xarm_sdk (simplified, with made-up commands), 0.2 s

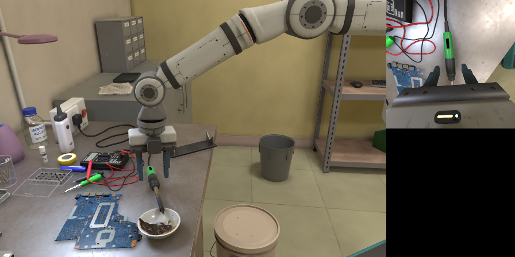R 767 -257 41, 6 1 -100, -99 16 -5, 54. Camera 928 409 452, -35 -85 -39, -92 40 -3
arm.set_servo_cartesian([766.6, -256.9, 40.7, -176.9, 0.8, -99.0])
arm.set_gripper_position(414)

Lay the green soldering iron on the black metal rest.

arm.set_servo_cartesian([768.5, -257.9, 23.3, -176.7, 0.8, -99.0])
arm.set_gripper_position(282)
